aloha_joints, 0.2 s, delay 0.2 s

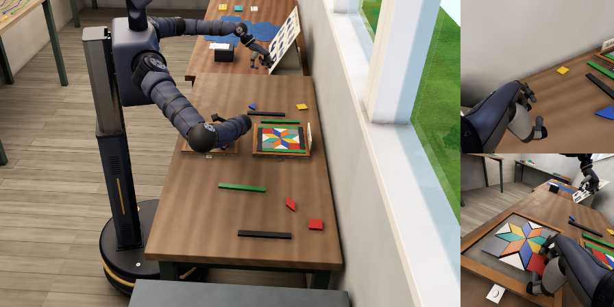R joints 56 65 -88 115 107 -45 -38, 334 -155 19, -33 14 -93, 26 96 5, 24, tips 17 20 107, 16 74 108, 6 44 67, -10 41 59, -22 41 54. L joints 57 58 -59 83 89 -49 6, 621 301 113, -5 -33 -94, -97 26 -4, 19, tips 17 -23 106, 17 -70 108, 6 -44 74, -10 -40 66, -22 -39 59. Torso joints 732. Base. Camera 44 -1705 1095, 17 80 -58, 98 -20 0
[0.994, 1.008, -1.024, 1.443, 1.549, -0.862, 0.100, 0.20, 0.017, -0.023, 0.106, 0.017, -0.070, 0.108, 0.006, -0.044, 0.074, -0.010, -0.040, 0.066, -0.022, -0.039, 0.059, 0.985, 1.126, -1.539, 2.012, 1.876, -0.780, -0.664, 0.25, 0.017, 0.020, 0.107, 0.016, 0.074, 0.108, 0.006, 0.044, 0.067, -0.010, 0.041, 0.059, -0.022, 0.041, 0.054, 0.732, 0.000, 0.000, 0.000]

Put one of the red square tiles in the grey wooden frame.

[0.994, 1.008, -1.024, 1.443, 1.549, -0.862, 0.099, 0.20, 0.017, -0.023, 0.107, 0.017, -0.070, 0.108, 0.006, -0.044, 0.074, -0.010, -0.040, 0.066, -0.021, -0.039, 0.059, 0.985, 1.126, -1.539, 2.013, 1.874, -0.780, -0.663, 0.24, 0.018, 0.020, 0.107, 0.016, 0.073, 0.108, 0.006, 0.044, 0.066, -0.010, 0.041, 0.059, -0.021, 0.041, 0.053, 0.732, 0.000, 0.000, 0.000]
